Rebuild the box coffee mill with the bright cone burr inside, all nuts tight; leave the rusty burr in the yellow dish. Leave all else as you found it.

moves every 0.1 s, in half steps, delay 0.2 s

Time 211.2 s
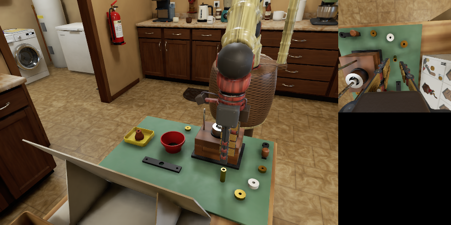C530 R537611372501600501457501410030e568492460

R498512504
hold
hold
hold
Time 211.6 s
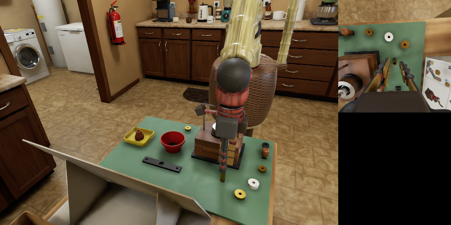C530 R537616372501600500457500410030e568494459

R500510502
R500524502
R500536504
R498534504500500500478
R498524506
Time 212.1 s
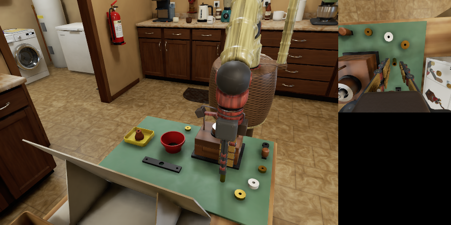C530 R537619372501600500457500410030e567496457

R498514504
hold
R500500504
hold
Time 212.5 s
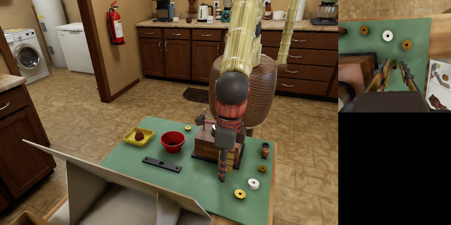C530 R537624373501600500457500410027e567499456

hold
hold
hold
hold
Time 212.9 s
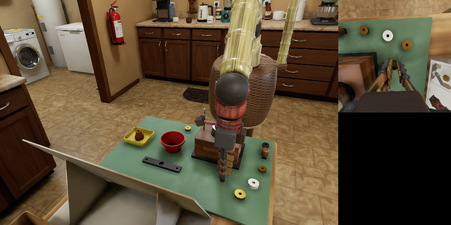C530 R537624373501600500457500410014e567499456

R500474504
R500446504
R498410508
R500392516
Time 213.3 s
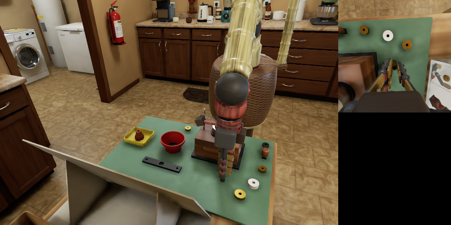C530 R537622373501600500457500410014e568496458

R501382526
R503384534
R503388546
R505392556
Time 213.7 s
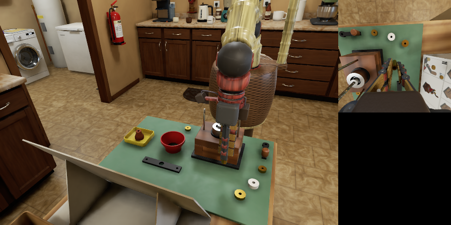C530 R537601376500600499457500410014e570482467

R505398568
R508406576
R508420584
R508436586
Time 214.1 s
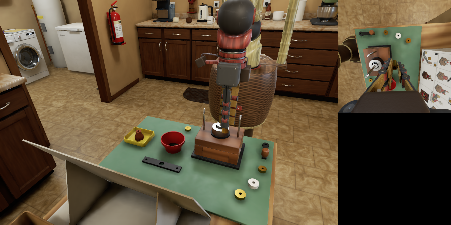C530 R539578390500600499457499410014e574467481

R506462580
R505488564
R503510538
R500518516
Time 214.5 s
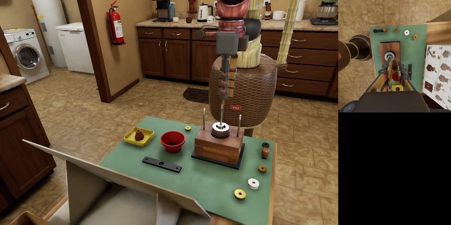C530 R541570406501600499457499410014e578458494

hold
R500502504
hold
hold
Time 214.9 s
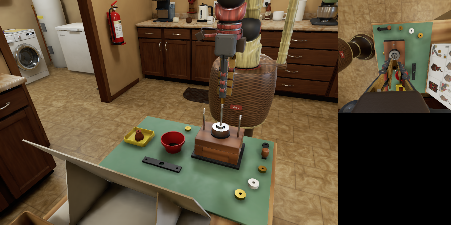C530 R541573407501600500457500410014e578459495

hold
hold
R498498502
R496498502
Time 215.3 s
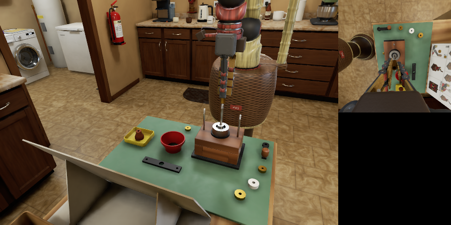C530 R541572408501600500457500410014e578459495

hold
hold
hold
R500498504
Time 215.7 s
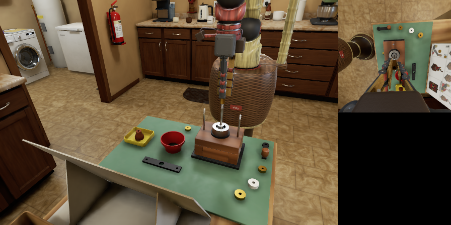C530 R541573407501600500457500410014e578459495

R502504504
R502508504
R500510502
R498508502
R498508504
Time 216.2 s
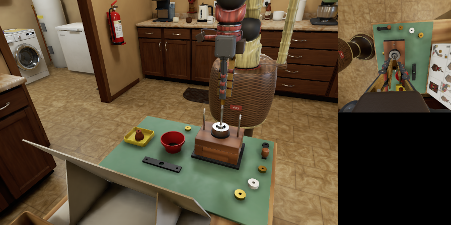C530 R541575407501600500457500410014e578459494

R500508504
R500510504
R500510504
R500508504
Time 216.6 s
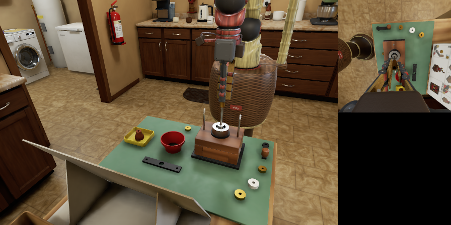C530 R541577407501600500457500410014e577460493

R498504502
R498500502
hold
hold
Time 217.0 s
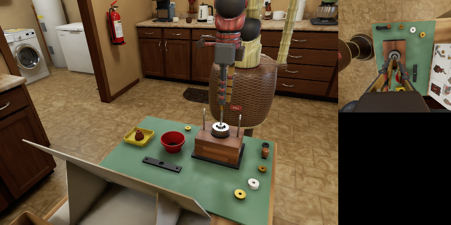C530 R541579408501600500457500410014e577460493

hold
hold
hold
R500496504
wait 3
R500518502
R500540502
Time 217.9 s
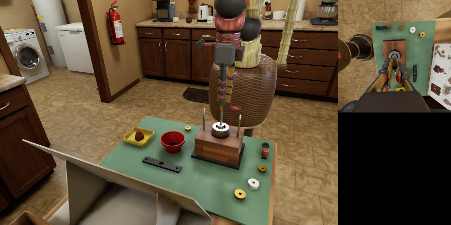C530 R541579408501600500457500410014e577460493

R500558502
R498558502
R498548504
R498530504
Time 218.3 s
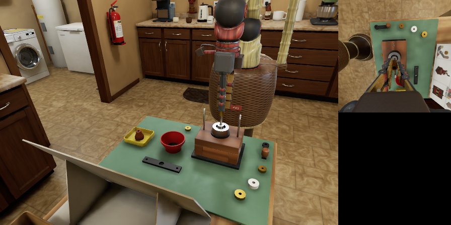C530 R541588407501600500457501410014e575464489

R500512504
hold
hold
hold
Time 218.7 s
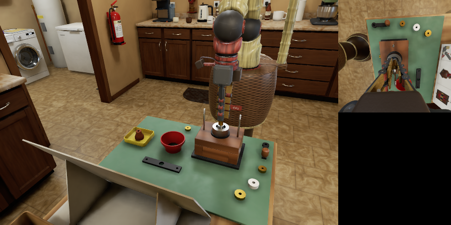C530 R541594408501600500457500410014e575465487

R498496502500500500516
hold
hold
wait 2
R500498504
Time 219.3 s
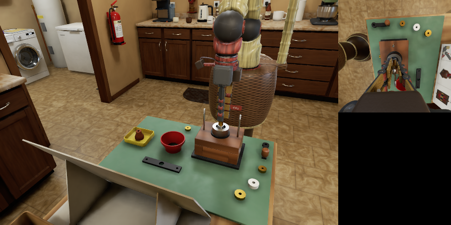C530 R541594407501600500457500410022e574466487

R500486504
R500466502
R500440502
R500418502
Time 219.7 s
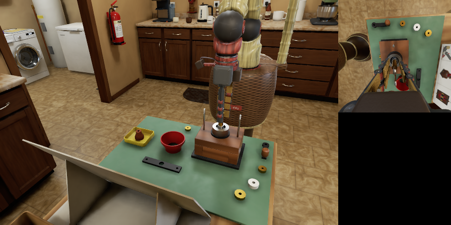C530 R541593408501600500457500410030e575465488

R494414504500500500540
R484426506500500500540
R462454509500500500540
R434484513500500500540
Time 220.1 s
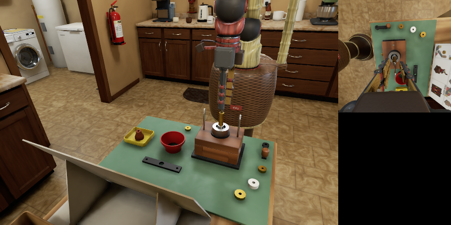C530 R540576408500600500457500410030e577459494

R414514518500500500540
R404536520500500500540
R408552520500500500540
R414562520500500500540
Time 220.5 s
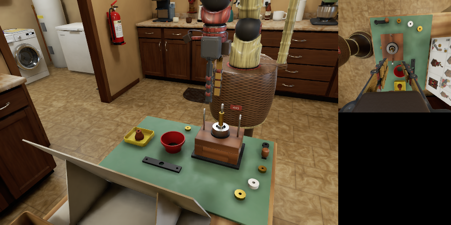C530 R527576410500600500457500410051e570462493

R422572520500500502540
R428580518500500502534
R440588515
R450590511
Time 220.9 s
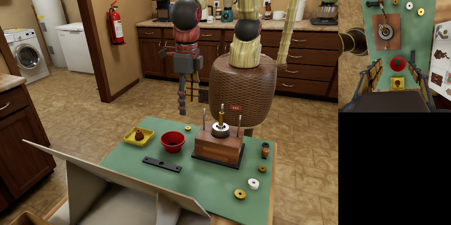C530 R509590413501600500457500410086e559470488

R466586509
R480574506
R492556504
R500536502
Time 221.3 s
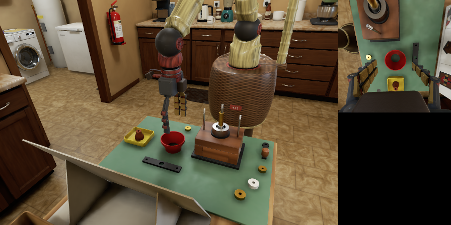C530 R499610415501600500457501410107e551480483

R502518502
hold
hold
hold
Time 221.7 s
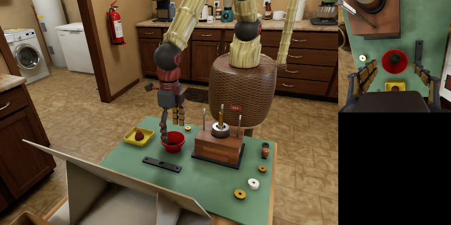C530 R498616415501600500457500410107e549483481

hold
hold
R506498500
hold
R504496500
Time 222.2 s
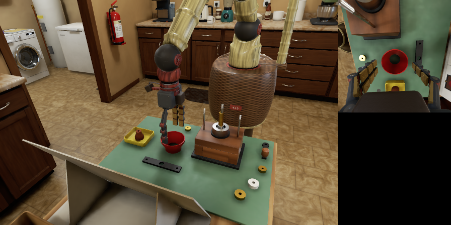C530 R498616415501600500457500410107e549482481

hold
hold
R502516502
R500534502500500500479
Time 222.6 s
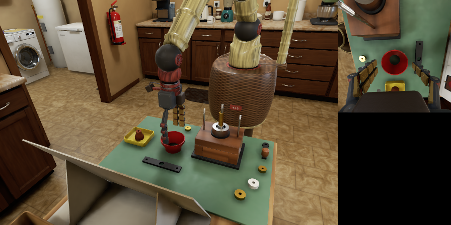C530 R499616415500600500457500410107e550482481

R502538502
R500524500
R502510502
R502500502
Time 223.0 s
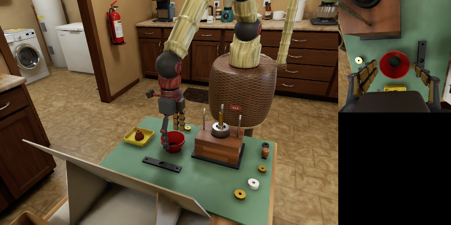C530 R499623415501600500457500410104e548486479

hold
hold
R502474502
R502448500
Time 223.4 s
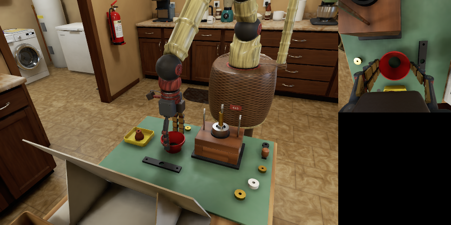C530 R499623415501600500457500410092e548487479

R504414500498500500490
R512394500500500500500
R520382500
R528382497
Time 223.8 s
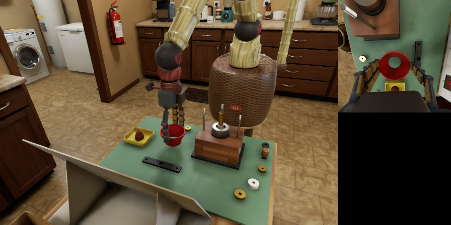C530 R499609415500600499457499410092e552479484

R538388493
R548392491
R562400489
R574408488
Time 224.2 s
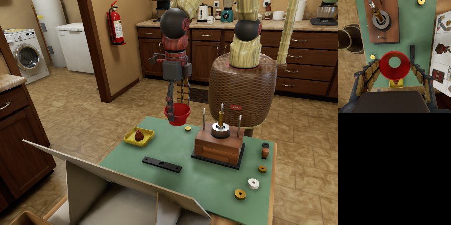C530 R506586414500600499457500410092e560468490

R590422486
R598436484
R600458484
R596476484
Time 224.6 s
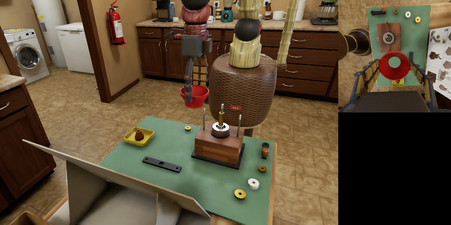C530 R524570411500600500457500410092e571460495

R580500488
R558516493
R530536499
R508550500
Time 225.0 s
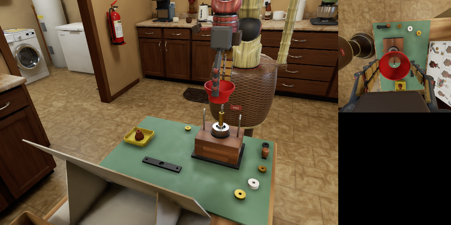C530 R541570408500600500457500410092e578458496

R498562502
R498570504
R500568504
R500562504
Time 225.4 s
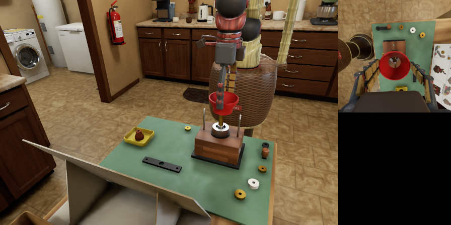C530 R541584407501600500457501410092e577462491

R500546504
R500528504
R498508502
R500500504
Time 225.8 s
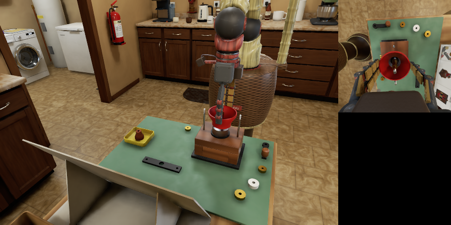C530 R541593407501600500457500410092e575465488

hold
hold
hold
hold
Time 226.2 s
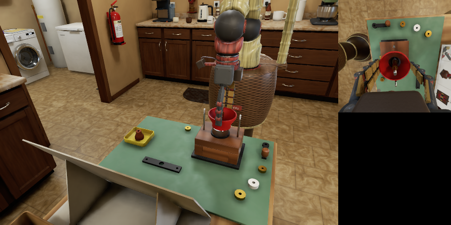C530 R541594407500600500457500410092e575465488

R496496502
hold
R496494504
hold
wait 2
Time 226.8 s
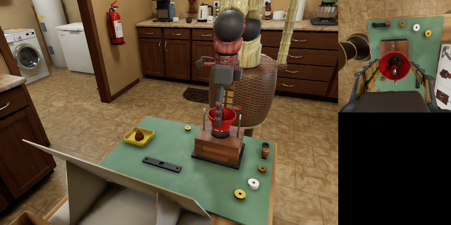C530 R541594408501600500457500410092e575465488

R500498502
R500502502
R500506502
R500506502
R500506502
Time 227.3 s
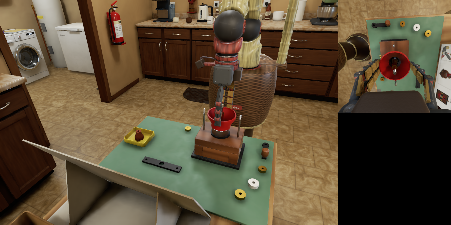C530 R541594408500600500457500410092e575466487

R500504502
R498504504
R498504504
R498504504
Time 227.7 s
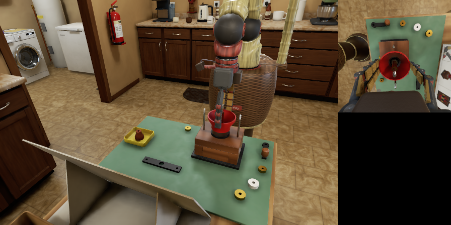C530 R541596407500600500457500410092e574467486

R500500502
hold
hold
hold
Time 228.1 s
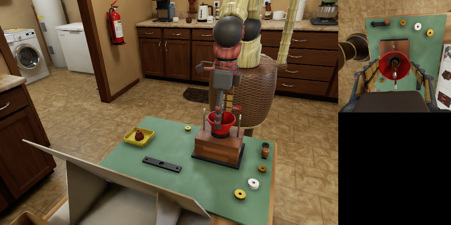C530 R541597407500600500457500410092e574467486

R500498504500500500515
hold
hold
hold
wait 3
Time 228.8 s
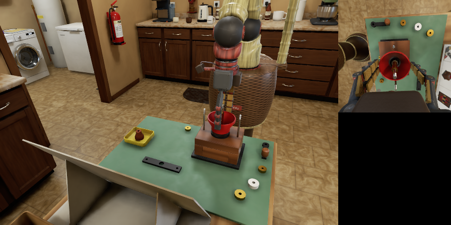C530 R541598408501600500457500410107e574467486

R498496502
R498484502
R498464502
R500436502
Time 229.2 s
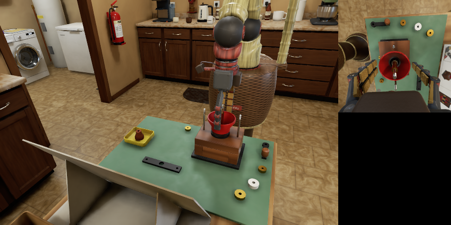C530 R541597408501600500457500410107e574467486

R500410502
R494404500500500500460
R482414498500500500460
R458444491500500500460
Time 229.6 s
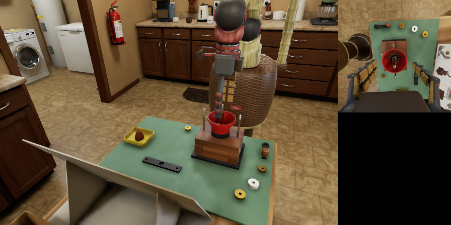C530 R541581407500600500457500410107e577461492

R430474481
R410508478
R399532476500500500460
R403546476500500500460
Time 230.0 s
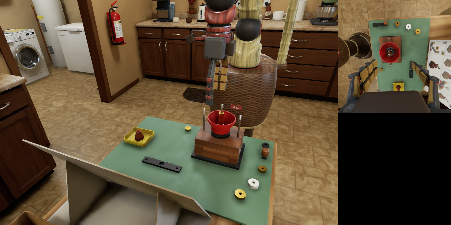C530 R528575404501600500457500410099e571463489

R410556478498500502460
R414564480498500502460
R418570482498500502466
R424578482
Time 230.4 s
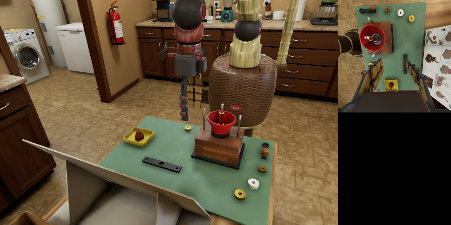C530 R509586398501600500457501410064e559475480

R430586483
R438590485
R448594487
R462588491
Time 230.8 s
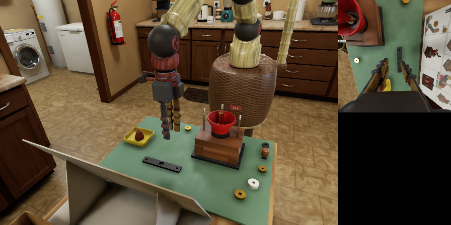C530 R494603394501600500457501410039e548489472

R478578496
R490556498
R498538500
R500518500
